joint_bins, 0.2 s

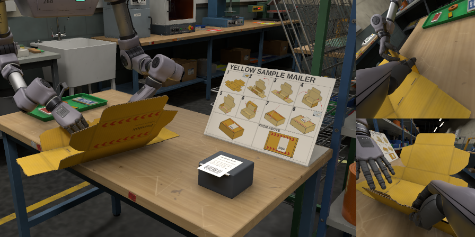R joints -40 -7 106 -135 37 152, 237 -30 841, -1 53 -85, 100 5 1, 0, tips 15 34 124, 20 46 123, 5 48 124, -11 49 123, -28 48 109. L joints -6 14 100 -139 104 71, 295 181 863, 6 12 -99, 43 89 14, 28, tips 56 -104 74, 30 -141 100, 5 -154 102, -20 -145 97, -44 -122 86. Torso joints 567. Base. Camera 1436 -554 1342, -74 59 -33, 62 78 0

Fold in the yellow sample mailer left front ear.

128 128 128 128 128 128 0 127 123 131 128 131 129 128 129 128 128 128 128 128 128 128 129 126 128 125 131 127 79 128 128 128 128 128 127 128 128 128 128 128 128 128 128 128 128 128 128 128
